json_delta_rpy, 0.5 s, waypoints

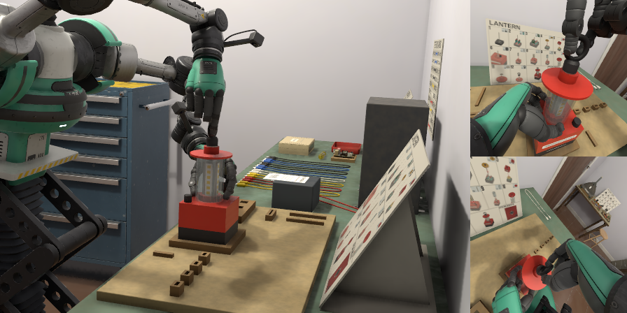R 472 -48 263, -3 14 -99, 28 -95 -14, 7, tips 13 31 124, 15 62 126, 7 44 74, -10 40 66, -21 39 59. L 469 -33 118, 4 -74 -67, -100 2 -9, 34, tips 24 -14 124, 16 -82 125, 6 -43 72, -10 -41 64, -21 -39 58. Base. Camera 800 -1215 438, -23 95 -19, 97 24 4

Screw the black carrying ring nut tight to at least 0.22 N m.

{"right": {"position": {"x": 0.3, "y": -0.5, "z": -0.7}, "rotation": {"roll": 0.0, "pitch": 0.5, "yaw": 20.9}, "grip": 0.00, "thumb": {"thumb_x": 24.1, "thumb_y": 18.4, "thumb_z": -7.0}, "index": {"index_x": -2.2, "index_y": -3.6, "index_z": -1.0}, "middle": {"middle_x": 0.0, "middle_y": -0.1, "middle_z": 0.0}, "ring": {"ring_x": -0.1, "ring_y": 0.2, "ring_z": 0.0}, "little": {"little_x": 0.2, "little_y": 0.1, "little_z": 0.0}}, "left": {"position": {"x": 0.2, "y": 0.1, "z": -7.2}, "rotation": {"roll": 0.6, "pitch": -0.1, "yaw": 0.2}, "thumb": {"thumb_x": -8.9, "thumb_y": 0.8, "thumb_z": 0.3}, "index": {"index_x": -0.8, "index_y": 1.7, "index_z": -0.1}, "middle": {"middle_x": 0.0, "middle_y": 0.0, "middle_z": 0.1}, "ring": {"ring_x": -0.1, "ring_y": 0.1, "ring_z": -0.3}, "little": {"little_x": 0.4, "little_y": -0.4, "little_z": -0.2}}, "base": {"forward": -0.1, "left": 0.0, "turn_left": 0.0}}
